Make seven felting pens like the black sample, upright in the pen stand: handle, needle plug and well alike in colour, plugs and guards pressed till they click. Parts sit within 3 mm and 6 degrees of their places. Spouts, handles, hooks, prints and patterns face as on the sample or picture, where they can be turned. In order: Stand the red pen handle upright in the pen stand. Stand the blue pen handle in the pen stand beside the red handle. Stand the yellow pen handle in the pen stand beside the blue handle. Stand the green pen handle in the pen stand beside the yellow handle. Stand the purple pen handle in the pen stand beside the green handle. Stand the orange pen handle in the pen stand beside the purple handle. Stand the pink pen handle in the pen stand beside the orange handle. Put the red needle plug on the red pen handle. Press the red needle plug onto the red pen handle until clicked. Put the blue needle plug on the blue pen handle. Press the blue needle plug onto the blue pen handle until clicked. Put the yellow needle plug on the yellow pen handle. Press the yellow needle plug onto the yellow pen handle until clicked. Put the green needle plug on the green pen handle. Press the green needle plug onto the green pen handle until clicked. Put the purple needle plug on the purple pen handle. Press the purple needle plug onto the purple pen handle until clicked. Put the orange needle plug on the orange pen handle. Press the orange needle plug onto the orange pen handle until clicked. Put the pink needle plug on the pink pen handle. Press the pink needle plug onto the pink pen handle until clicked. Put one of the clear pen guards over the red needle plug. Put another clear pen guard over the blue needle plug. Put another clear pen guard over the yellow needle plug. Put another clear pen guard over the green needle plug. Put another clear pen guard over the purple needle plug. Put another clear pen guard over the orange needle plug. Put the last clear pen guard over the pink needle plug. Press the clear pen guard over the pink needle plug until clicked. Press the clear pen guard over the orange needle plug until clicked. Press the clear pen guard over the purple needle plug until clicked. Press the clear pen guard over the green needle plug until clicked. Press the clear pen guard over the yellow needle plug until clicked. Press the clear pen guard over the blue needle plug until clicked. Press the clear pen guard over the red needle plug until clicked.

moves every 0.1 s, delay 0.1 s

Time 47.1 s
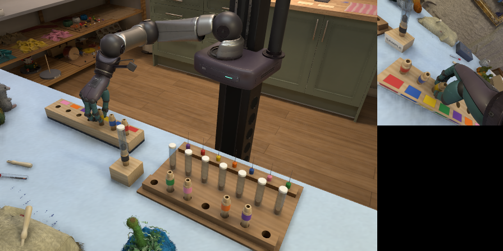C536 R427647462500600498449499414014t515531624i524558626m506561625r490543556l478542550e457612573

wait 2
R501500500t501509498i499495499m500496499
Rt500501500i500500501m500500501
R501499500t500498500i500502500m500502500
Rt500496499i500504499m500504499
Rt500490500i501514499m500511500r500499502l500499501
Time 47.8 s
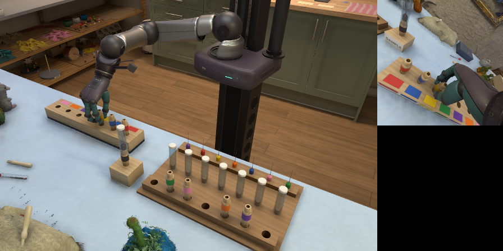C536 R427647462500600498449498414019t514528624i524560626m506563625r490543556l478542550e457613573

R502497501t501480500i499524499m500520500r501496504l501498505
R502491501t501486500i499519500m500515500r500499505l500499504
R502483500i499509500m500508500r500499503l501499506
R503469497t500499500r500501505e495484495
R506457494l501499504e493477491
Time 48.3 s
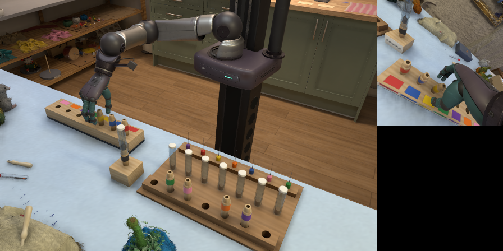C536 R427642462500600498449498414055t515512624i524582625m506581625r490541562l478540557e457610573

R512448487e490470483
R519444480r500500502e489466478
R527447471e488466469
R533453464r500499501
R539463457r500499501e490469458
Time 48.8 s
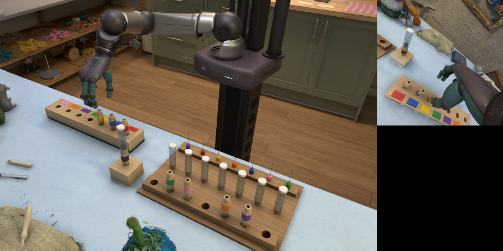C536 R433623455500600498449498414055t515512624i524581625m506581625r490541565l479539559e454600567

R543472453e491473452
R545481450e493479449
R546488449501500500500e496480444
R547495449e499484444
R547497448e502487442
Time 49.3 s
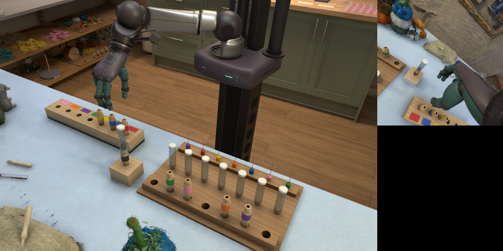C536 R452614433500600499449499414055t515512624i524581625m506581625r490540566l479539559e450587542

R547498448e505488443
R547499448e509488440
R546501449e512490441
R546504449e515493442
R546509450500500500500e518497443
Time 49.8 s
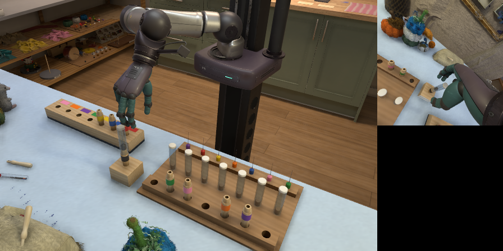C536 R469614413500600500449500414055t515512624i524581625m506581625r490540566l479539559e453583523

R544515451e521501443
R540524456e520506451
R534532462e518512459
R524536475e513516471
R514534486e507518483
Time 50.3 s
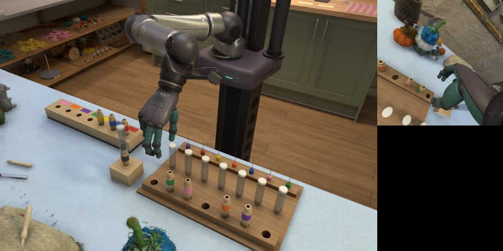C536 R487624393500600500449500414055t515512624i524581625m506581625r490540566l479539559e462585499

R506528495
R502521499
R501514501
R500509501
hold
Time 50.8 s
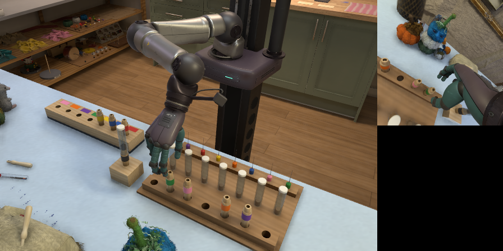C536 R489633392500600500449500414055t515512624i524581625m506581625r490540566l479539559e462589497

hold
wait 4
R500499502
R499499503
hold
hold
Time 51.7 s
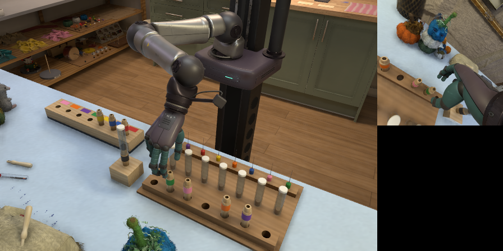C536 R488634392500600500449500414055t515512624i524581625m506581625r490540566l479539559e462589497

R500499501
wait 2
R501505501t500505500i500495500m500495500
R501513501
R501522501t500505500i500495500m500495500e500513499
R501527501t500504500i500495500m500495500e500518498
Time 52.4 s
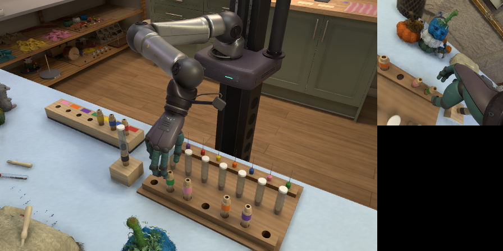C536 R488636392500600500449500414046t515516624i524577625m506577625r490540566l479539559e462590497

R501528501t500504500i500495500m500495500
R500525501t500504500i500495500m500495500
R500520501t500504500i500495500m500495500
R500514501t500504500i500495500m500495500
R500508502t500504500i500495500m500495500
